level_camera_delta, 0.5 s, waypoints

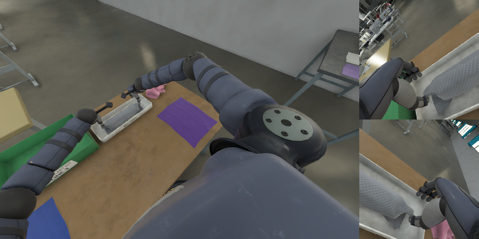R -295 588 566, -7 99 7, -73 -10 68, 48, tips 15 15 125, 21 78 125, 4 78 125, -13 79 122, -27 81 109. L -465 588 381, -8 99 7, 73 10 -68, 48, tips 15 -15 124, 21 -78 125, 4 -78 125, -13 -79 122, -27 -81 109. Base. Head -40 56. Camera 680, 0 83 56, 100 0 0

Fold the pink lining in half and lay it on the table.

R533463477500503500511t500494500i500506500m500506500r500506500l500505500 L511467459500503500510t500505500i500494500m500494500r500494500l500495500 B500500500
